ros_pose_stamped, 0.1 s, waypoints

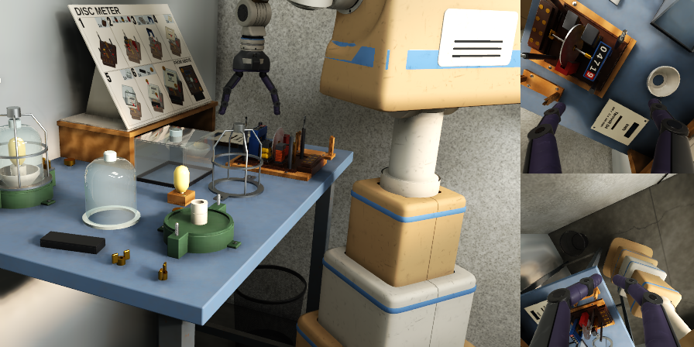R 303 -176 230, 0 0 -100, -96 -27 0, 15, tips 0 -16 146, 0 15 147. L 390 202 120, -1 0 -100, 30 95 -1, 125, tips 0 70 147, 0 -71 147. Base. Camera -868 858 413, 83 -46 -31, -47 -88 5
right_pose: {position: {x: 0.3029, y: -0.1758, z: 0.2302}, orientation: {x: -0.796, y: 0.605, z: -0.001, w: 0.001}}
right_gripper: {position: 0.0149}
right_thumb: {thumb_x: 0.0000, thumb_y: -0.0160, thumb_z: 0.1459}
right_index: {index_x: 0.0000, index_y: 0.0155, index_z: 0.1467}
left_pose: {position: {x: 0.3895, y: 0.2016, z: 0.1199}, orientation: {x: -0.152, y: -0.988, z: 0.002, w: 0.006}}
left_gripper: {position: 0.1252}
left_thumb: {thumb_x: 0.0000, thumb_y: 0.0705, thumb_z: 0.1469}
left_index: {index_x: 0.0000, index_y: -0.0714, index_z: 0.1468}
base: {forward: 0.0000, left: 0.0000, turn_left: 0.000}

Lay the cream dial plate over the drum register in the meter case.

right_pose: {position: {x: 0.3025, y: -0.1766, z: 0.2304}, orientation: {x: -0.796, y: 0.605, z: 0.000, w: 0.000}}
right_gripper: {position: 0.0148}
right_thumb: {thumb_x: 0.0000, thumb_y: -0.0168, thumb_z: 0.1459}
right_index: {index_x: 0.0000, index_y: 0.0153, index_z: 0.1467}
left_pose: {position: {x: 0.4554, y: 0.1972, z: 0.1063}, orientation: {x: 0.137, y: -0.991, z: 0.000, w: 0.001}}
left_gripper: {position: 0.1261}
left_thumb: {thumb_x: 0.0000, thumb_y: 0.0724, thumb_z: 0.1462}
left_index: {index_x: 0.0000, index_y: -0.0715, index_z: 0.1464}
base: {forward: 0.0004, left: 0.0001, turn_left: -0.001}
